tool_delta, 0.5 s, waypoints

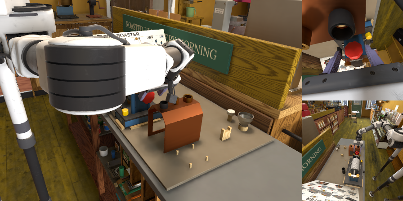R 7 338 705, -31 78 54, -86 0 -51, 65. Base. Camera 494, 1 46 89, 100 -2 0

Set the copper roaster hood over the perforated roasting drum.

R528462414500565501468 B500500500
